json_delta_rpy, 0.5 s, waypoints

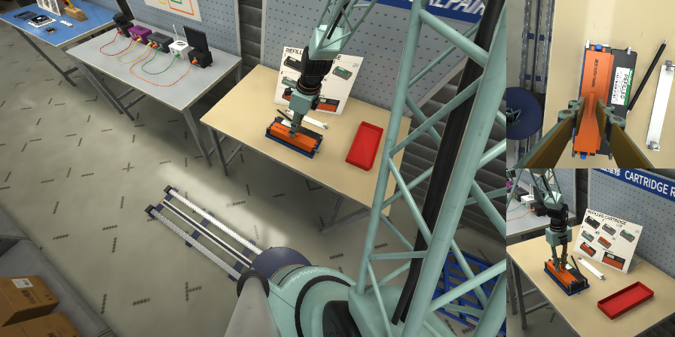R 639 376 101, 0 0 -100, 100 0 0, 26. Camera 35 245 759, 41 25 -88, 53 -85 0

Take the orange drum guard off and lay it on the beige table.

{"arm": {"position": {"x": 0.0, "y": 0.0, "z": -4.0}, "rotation": {"roll": 0.1, "pitch": -0.1, "yaw": 0.0}, "grip": 0.00}}
